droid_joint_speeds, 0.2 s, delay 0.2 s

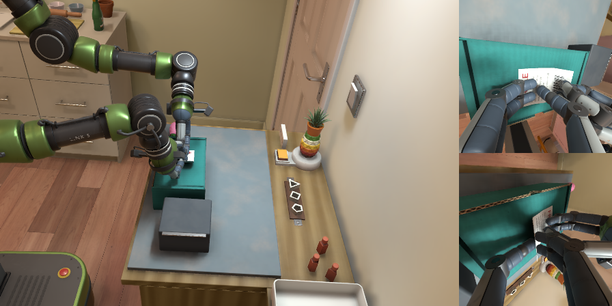R joints -17 18 79 -2 -83 -63, 620 20 972, 28 66 -70, -3 74 68, 0, tips 0 -7 145, 12 7 146, -12 7 146. L joints 2 26 59 66 -89 83, 623 75 963, 2 -44 -90, -3 -90 44, 0, tips 0 10 146, 12 -7 145, -12 -6 145. Torso joints 778. Base. Camera 664 -733 1624, 9 77 -63, 100 -4 8

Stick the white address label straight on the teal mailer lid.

[0.00, 0.00, 0.00, 0.00, 0.00, 0.00, 1.00, 0.000, 0.000, 0.000, 0.000, 0.000, 0.000, 0.000, 0.000, 0.000, 0.00, 0.00, -0.01, 0.00, 0.00, 0.00, 0.96, 0.000, 0.000, 0.000, 0.000, -0.010, 0.002, 0.000, -0.015, 0.007, -0.001, 0.000, 0.000, 0.00]
